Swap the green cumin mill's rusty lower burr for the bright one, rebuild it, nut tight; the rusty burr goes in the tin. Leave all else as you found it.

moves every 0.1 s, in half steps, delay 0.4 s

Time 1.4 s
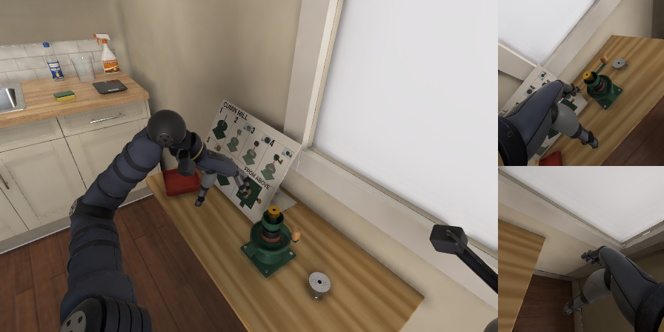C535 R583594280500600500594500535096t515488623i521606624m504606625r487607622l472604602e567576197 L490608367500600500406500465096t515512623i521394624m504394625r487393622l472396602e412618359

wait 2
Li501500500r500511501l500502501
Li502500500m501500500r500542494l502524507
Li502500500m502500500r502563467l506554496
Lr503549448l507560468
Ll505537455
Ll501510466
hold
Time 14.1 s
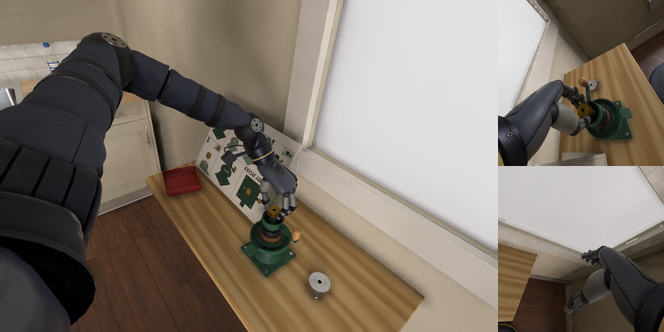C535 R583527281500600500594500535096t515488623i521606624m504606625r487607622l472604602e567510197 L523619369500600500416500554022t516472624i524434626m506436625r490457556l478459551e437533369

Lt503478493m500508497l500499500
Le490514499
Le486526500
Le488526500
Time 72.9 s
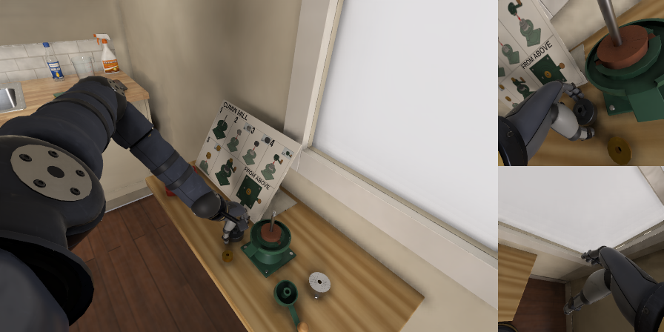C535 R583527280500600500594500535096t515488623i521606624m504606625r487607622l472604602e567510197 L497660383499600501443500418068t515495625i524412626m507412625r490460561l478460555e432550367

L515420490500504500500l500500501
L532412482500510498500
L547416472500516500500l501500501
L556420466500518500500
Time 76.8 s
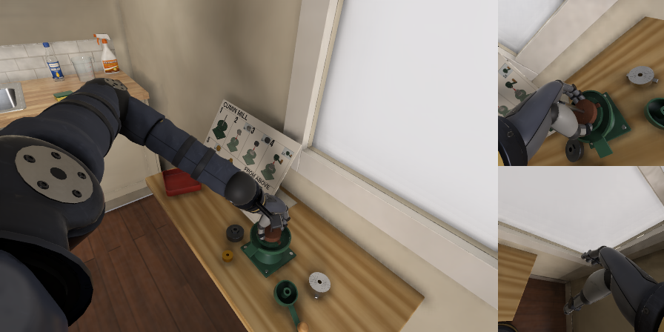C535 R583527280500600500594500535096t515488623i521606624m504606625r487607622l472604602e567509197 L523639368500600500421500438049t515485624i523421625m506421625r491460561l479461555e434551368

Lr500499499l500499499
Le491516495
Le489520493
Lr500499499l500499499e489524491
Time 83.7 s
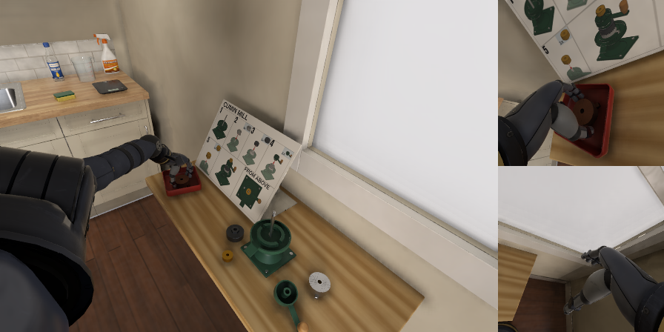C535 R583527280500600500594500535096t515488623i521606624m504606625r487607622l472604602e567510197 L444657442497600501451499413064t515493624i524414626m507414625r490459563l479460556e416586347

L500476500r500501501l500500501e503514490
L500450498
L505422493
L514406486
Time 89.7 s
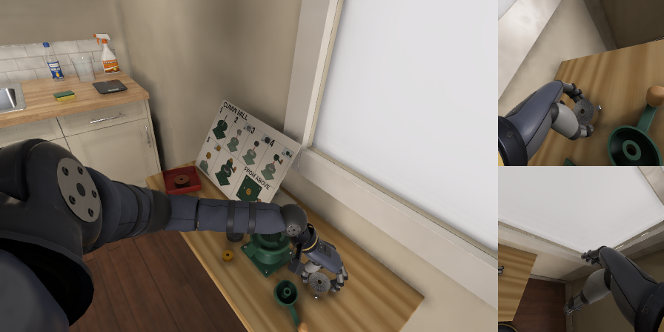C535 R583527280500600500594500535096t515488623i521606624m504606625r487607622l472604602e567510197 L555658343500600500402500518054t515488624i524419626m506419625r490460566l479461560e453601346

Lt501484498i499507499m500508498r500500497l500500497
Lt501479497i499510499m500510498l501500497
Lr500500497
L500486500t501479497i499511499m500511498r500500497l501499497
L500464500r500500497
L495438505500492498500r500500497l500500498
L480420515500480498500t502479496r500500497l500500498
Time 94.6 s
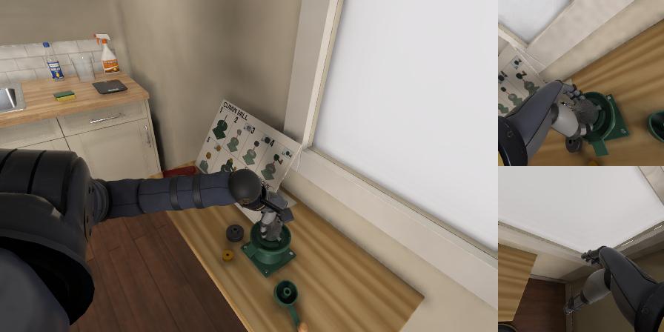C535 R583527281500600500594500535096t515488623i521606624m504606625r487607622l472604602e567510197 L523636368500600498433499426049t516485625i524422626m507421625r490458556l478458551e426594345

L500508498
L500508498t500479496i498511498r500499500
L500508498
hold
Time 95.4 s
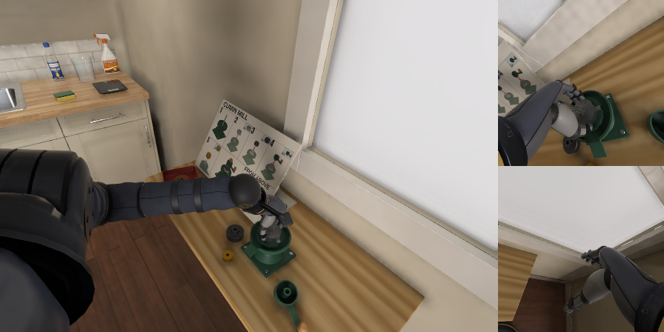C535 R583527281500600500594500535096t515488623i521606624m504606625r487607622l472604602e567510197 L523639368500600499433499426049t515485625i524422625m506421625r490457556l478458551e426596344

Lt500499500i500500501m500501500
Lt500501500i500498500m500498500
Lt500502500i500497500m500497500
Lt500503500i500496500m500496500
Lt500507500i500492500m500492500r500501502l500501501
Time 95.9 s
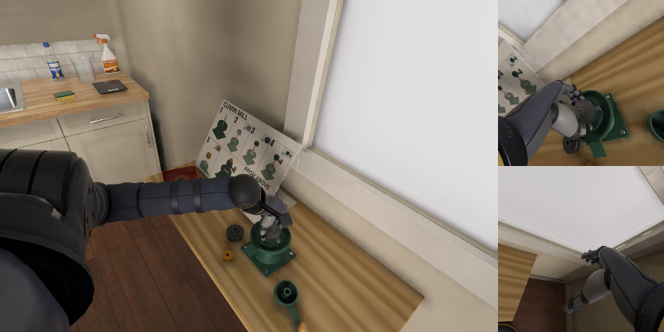C535 R583527280500600500594500535096t515488623i521606624m504606625r487607622l472604602e567510197 L523639368500600499433499426049t515486625i524422625m506422625r490457556l478458551e426596344

Lt500507500i500490500m500490501r500501504l500501504
Li500490499m500490500l500501503
L500502500t500501499i500497499r500501506l501501505
Li500501500m500501500l501501504
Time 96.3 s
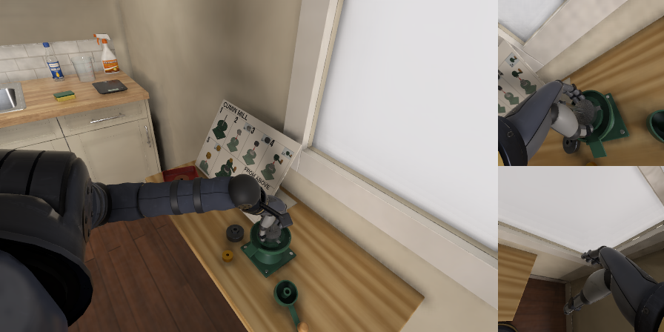C535 R583527280500600500594500535096t515488623i521606624m504606625r487607622l472604602e567510197 L523639368500600499433499426056t515489625i524419626m506418625r490457556l478459551e426596344

L500488500m500504500r500501505l501501504
L500466498r500500502l500500502
L500446498t500500501i500501500r500500501
L500432500r500500501
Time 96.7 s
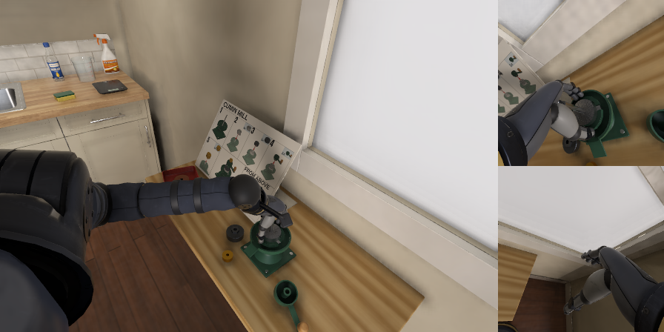C535 R583527280500600500594500535096t515488623i521606624m504606625r487607622l472604602e567510197 L523639368500600499433499426072t515495625i524409625m506408625r490459561l478460555e426596344

L500424500
L500420500
L491442505
L472484516500496502500
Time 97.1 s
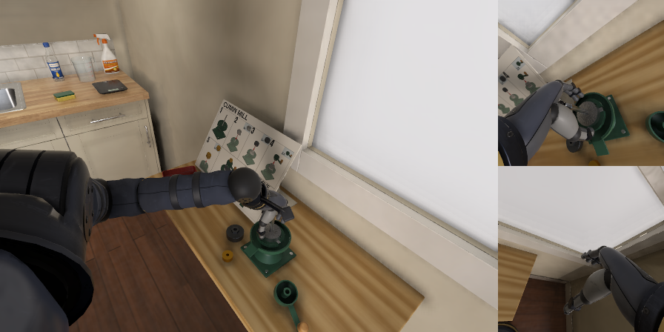C535 R583527280500600500594500535096t515488623i521606624m504606625r487607622l472604602e567510197 L523631368500600499433499426068t515495624i524411625m506411625r490459565l479461559e426593347

L457526524500494502500
L449558529500492500500
L444574532500492498500e446510459
L444578532502492500500
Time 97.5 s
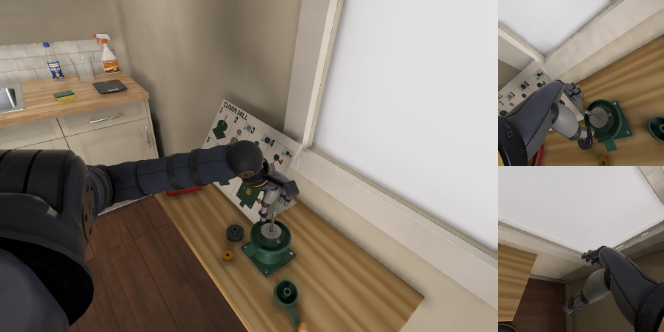C535 R584527280500600500594500535096t515488623i521606624m504606625r487607622l472604602e567510197 L521617369500600499433499426068t515495625i524412625m506411625r490460566l479461559e425589350

L446576531502492500500
L447574529502492500500
L453564526502492500500
L464548519
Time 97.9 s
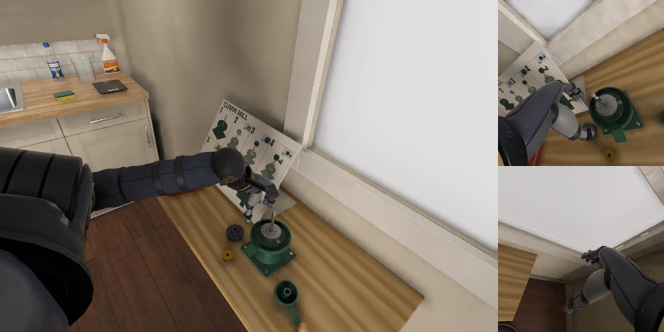C535 R583527281500600500594500535096t515488623i521606624m504606625r487607622l472604602e567510197 L510630376500600499437499422068t515494625i524412625m506411625r490460566l479461559e414591341

L479528511
L493512505502498502500
hold
L500500500500500500500
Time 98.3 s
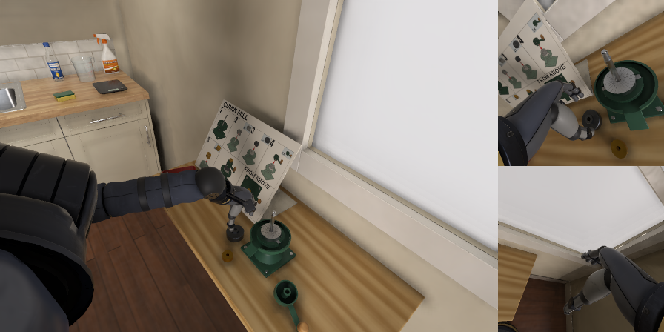C535 R583527280500600500594500535096t515488623i521606624m504606625r487607622l472604602e567510197 L499645382500600499442500418068t515494625i524412625m506411625r490460566l479461559e408593334

hold
hold
L500516500
L502532500
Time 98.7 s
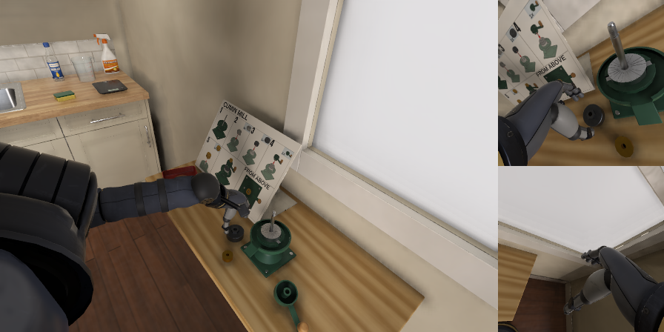C535 R583527280500600500594500535096t515488623i521606624m504606625r487607622l472604602e567510197 L498647383500600500443500418068t515494625i524412625m506411625r490460566l479461559e408594333

L502542500
L502540500
L500538500
L498532498
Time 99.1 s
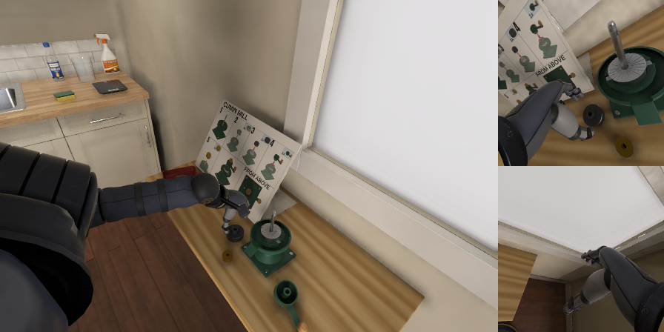C535 R583527280500600500594500535096t515488623i521606624m504606625r487607622l472604602e567510197 L498650383500600500443500418068t515494625i524412625m506411625r490460566l479461559e409595333

L500518498
hold
hold
hold
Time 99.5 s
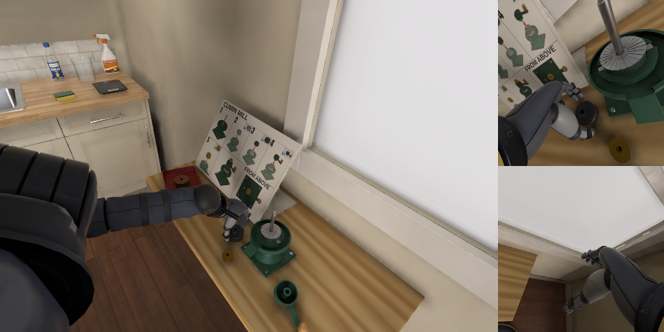C535 R583527280500600500594500535096t515488623i521606624m504606625r487607622l472604602e567510197 L498658383500600500443500418068t515494625i524412625m506411625r490460566l479461559e411598330

Lt500497500i500505500m500505500
hold
Li500505500m500505500
Lt500497500i500505500m500505500
Li500505500m500505500
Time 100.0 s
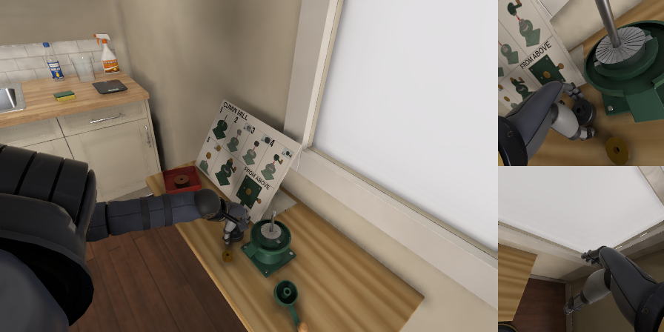C535 R583527280500600500594500535096t515488623i521606624m504606625r487607622l472604602e567510197 L498660383500600500443500418066t515494625i524413625m506413625r490460566l479461559e411598330

Lt500497500i500505500m500505500
Lt500497500i500505500m500505500
Lt500497500i500499500m500499500
Lt500500499i500501500m500501500
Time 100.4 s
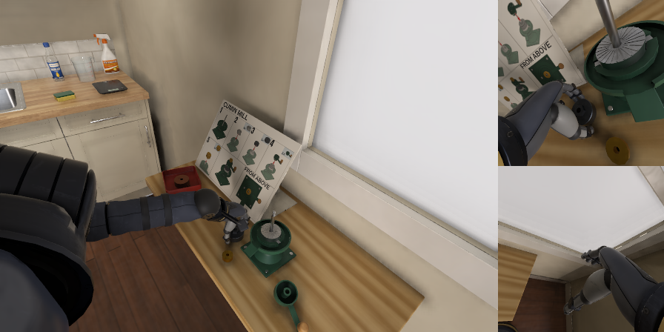C535 R583527280500600500594500535096t515488623i521606624m504606625r487607622l472604602e567510197 L498660383500600500443500418056t515490625i524420625m506419625r490460566l479461559e411598330

Lt501492499i499504500m500504499r500500499
Lt501485498i499509499m500509498r500500497l500500497
Lt501480497i499511498m500511497l501500497
L500486500r500500497
L500462500t501479497i499511498m500511497r500500497l501499498
L502432500l500500498e489474522
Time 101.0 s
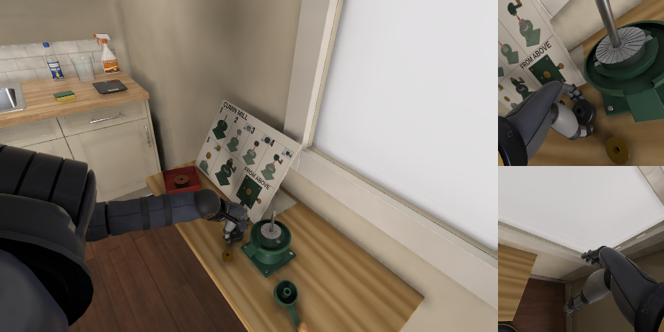C535 R583527280500600500594500535096t515488623i521606624m504606625r487607622l472604602e567510197 L498660383500600500443500418050t515487624i524422625m506422625r490460565l479461558e411598330

L506406497r500500497l500500498e487466528
L517394490500504500500m499511498l500500498e494464533
L532394480500512500500r500500497l500499498e505464542
L543400474500518500500e516466546
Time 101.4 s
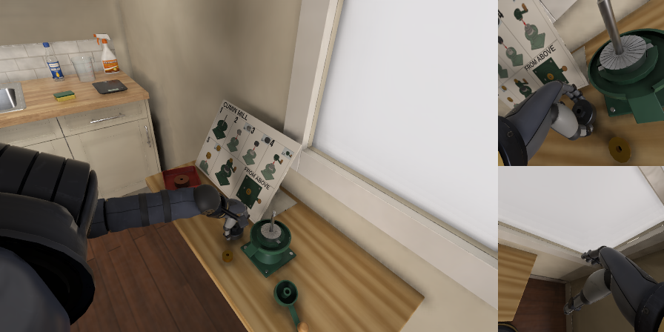C535 R583527281500600500594500535096t515488623i521606624m504606625r487607622l472604602e567510197 L498653383500600500443500418049t515487624i524424625m507423625r490460561l479460555e409596332

L553406471500520500500e527468551
L556408468500520500500r499499498l500499498e536464556
L556410466498520500500
L558420464498522500500
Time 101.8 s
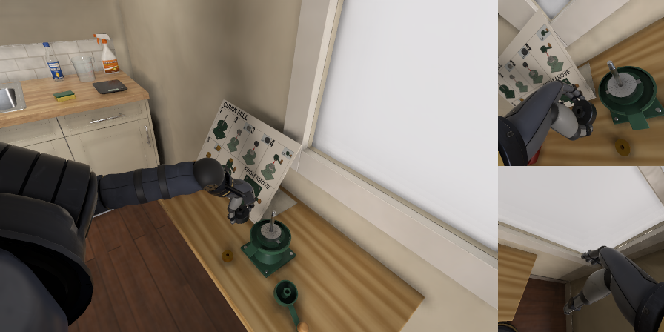C535 R583527281500600500594500535096t515488623i521606624m504606625r487607622l472604602e567510197 L504631379500600500437500423049t515487624i524424625m506423626r491460558l479459553e410588340

L560440464500522500500r500498499
L547472472500518500500
L524514485
L507530493
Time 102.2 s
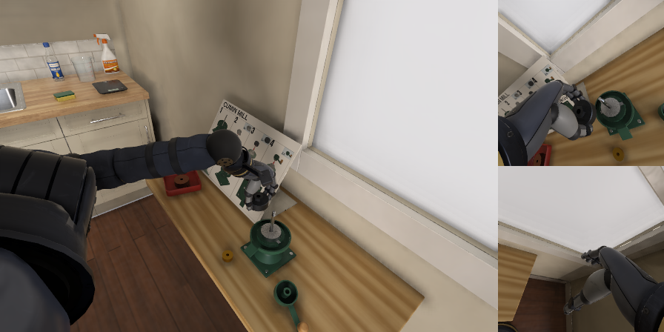C535 R583527281500600500594500535096t515488623i521606624m504606625r487607622l472604602e567510197 L516612372500600500425500434049t515487624i524424625m506423626r490459556l478458551e419580352

L500518498
hold
hold
hold
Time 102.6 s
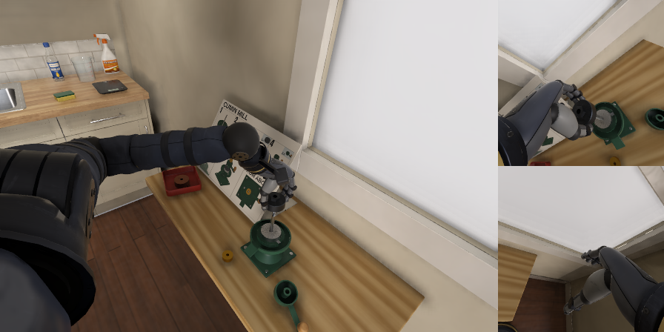C535 R584527281500600500594500535096t515488623i521606624m504606625r487607622l472604602e567510197 L523613368500600500420500440049t515487624i524424625m506423626r490457556l478458551e423577356

L504504497504500501500
L504512499506498501500
L502518500504498501500
L500522498
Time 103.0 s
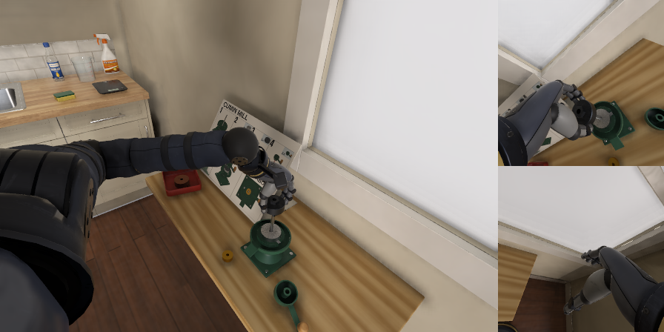C535 R583527281500600500594500535096t515488623i521606624m504606625r487607622l472604602e567510197 L523613368500600500420500440049t515487624i524424625m506423626r490457556l478458551e423578356

L500524498
L500528498
L500536498
L500548498
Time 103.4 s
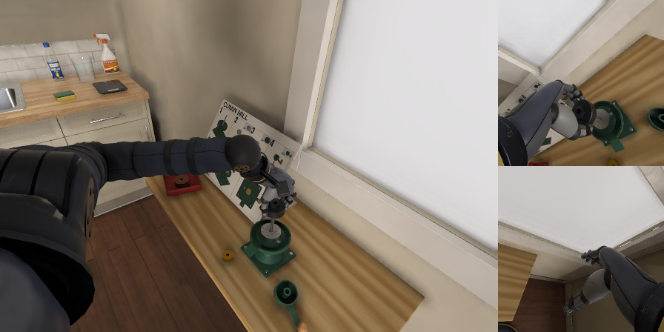C535 R583527281500600500594500535096t515488623i521606624m504606625r487607622l472604602e567510197 L524617368499600503421501439049t515487624i524424625m506423626r490457556l478458551e424579355

L500550500
L500548500e498516488
L500536498e499510492
L500522498t500478497i499510499
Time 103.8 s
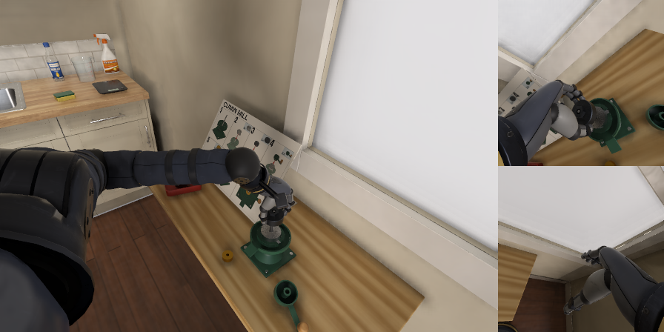C535 R583527281500600500594500535096t515488623i521606624m504606625r487607622l472604602e567510197 L524626368499600503421501439049t515487624i524424625m506423626r490457556l478458551e424583353

hold
hold
L498498500
hold
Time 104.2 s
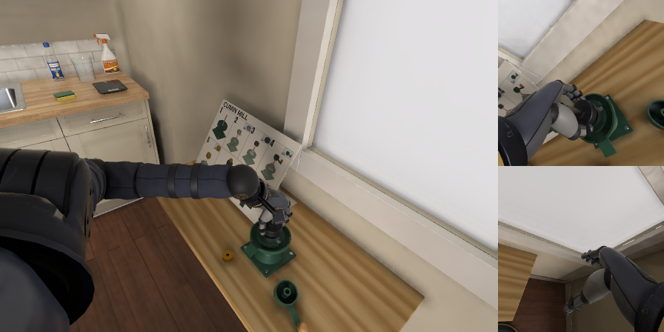C535 R583527281500600500594500535096t515488623i521606624m504606625r487607622l472604602e567509197 L524634368499600502421501439049t515487624i524424625m506423626r490457556l478458551e424586351

L500500500t501484498i499508499m500508498
Lt500495500i500503500m500503500
Lt500501500i500499500m500499500
Lt500502500i500498500m500498500
Lt500503500i500497500m500497500
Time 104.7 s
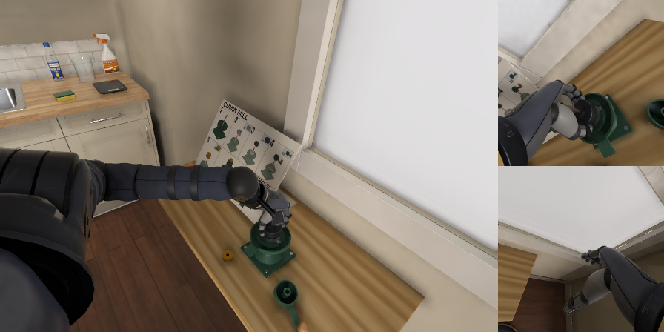C535 R583527280500600500594500535096t515488623i521606624m504606625r487607622l472604602e567510197 L524635368499600503421501439049t514488624i524424626m506423626r490457556l478458551e424586351

Lt500503500i500496500m500496500
Lt501507500i500490500m500490500r500500503l500501504
Lt501504500r500501504l500501503
Lm500495499r500502507l500502505
Lr500501504l500500503
L500496500r500499503l500500503
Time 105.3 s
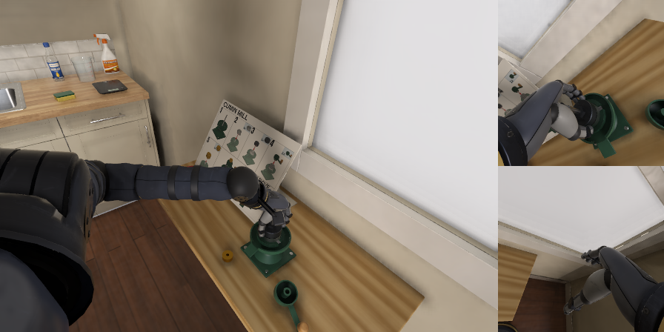C535 R583527280500600500594500535096t515488623i521606624m504606625r487607622l472604602e567510197 L524635368499600503421501439058t514492624i524419626m506418626r490457556l478459551e424586351

L500478500r500500502
L500458500t500499500r500500502l500500502
L500438500
L500428498r500501501l501500501
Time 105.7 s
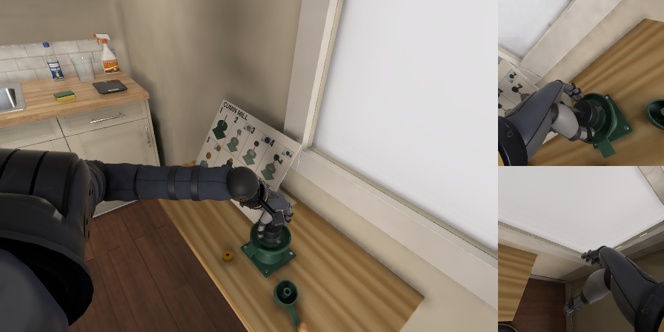C535 R583527280500600500594500535096t515488623i521606624m504606625r487607622l472604602e567510197 L524635368499600503421501439069t515495624i524412626m506411625r490459562l478460556e424586351

L501424494r500501501
L502436486502502502500r500501501l501501501
L511482458507508505500
L517532433511514509500
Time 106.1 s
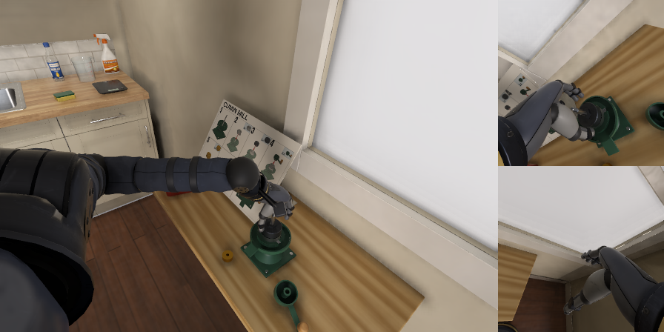C535 R583527281500600500594500535096t515488623i521606624m504606625r487607622l472604602e567510197 L524625368499600503421501439068t515495624i524412626m506411625r490459565l478460558e424581354

L522554420513518508500
L523558416515518508500
L521558417513516508500
L520558419513516506500
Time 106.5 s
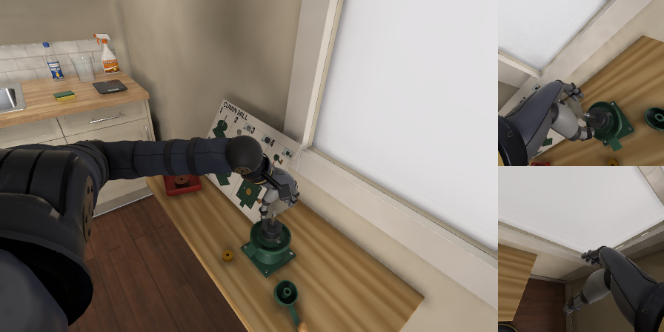C535 R583527281500600500594500535096t515488623i521606624m504606625r487607622l472604602e567510197 L525617362497600506418501442068t515495624i524412626m506411625r490460566l479461559e428580356

L520558421513516506500
L518554425511516509500
L517540441509512507500
L511528460506508503500
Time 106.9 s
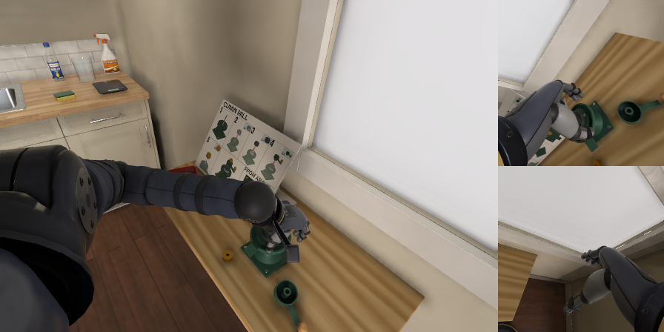C535 R583527280500600500594500535096t515488623i521606624m504606625r487607622l472604602e567509197 L530629345492598518412501453068t515495624i524412626m506411625r490460566l479461559e436593350

L503516479
hold
L498500500500500500500
hold
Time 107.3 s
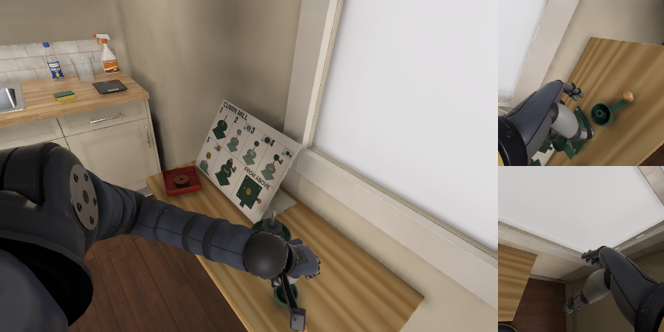C535 R583527280500600500594500535096t515488623i521606624m504606625r487607622l472604602e567509197 L533639331489596527407500463068t515495624i524412626m506411625r490460566l479461559e443603343

L500502500t500501500i500499500m500499500
L499520504
L495540511500498500500
L494548513
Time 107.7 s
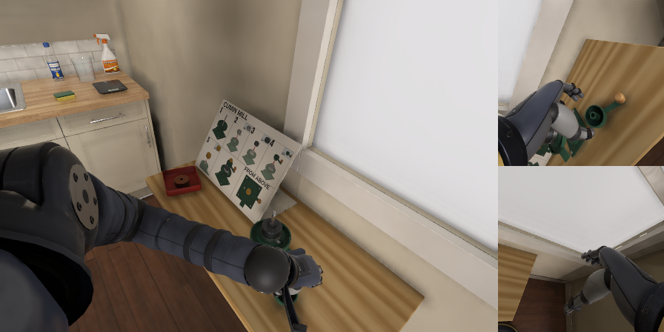C535 R583527281500600500594500535096t515488623i521606624m504606625r487607622l472604602e567510197 L533641329489595528407500464068t515495624i524412626m506411625r490460566l479461559e443603342

L494548515
L494544513
L495536511
L499522504
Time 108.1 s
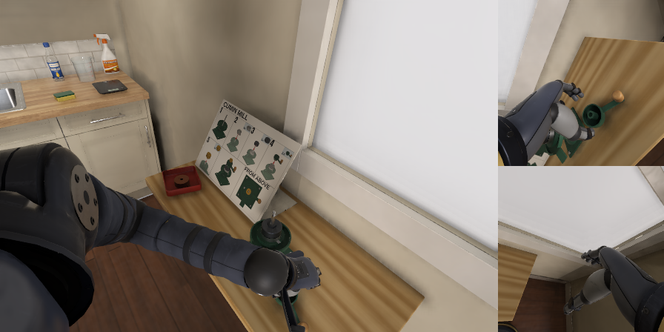C535 R583527280500600500594500535096t515488623i521606624m504606625r487607622l472604602e567510197 L533646331489595528407500463070t515495624i524411626m506411625r490460566l479461559e441603341

hold
L500500500
hold
hold
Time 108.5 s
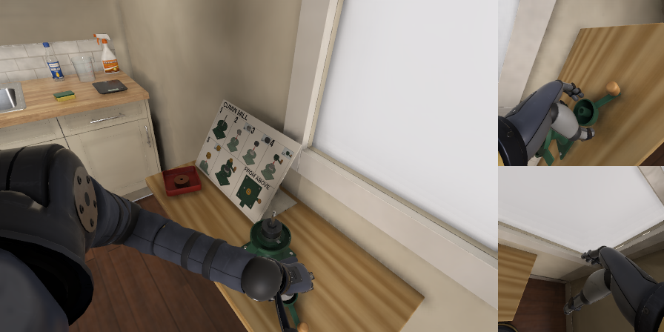C535 R583527280500600500594500535096t515488623i521606624m504606625r487607622l472604602e567510197 L532655334489595528407500463070t515495624i524411626m506411625r490460566l479461559e439604340

hold
Lt500495500i500504500m500505500
hold
Li500504500m500505500
Lt500496500i500504500m500505500
Lt500496500i500504500m500505500
Lt500496500i500504500m500505500
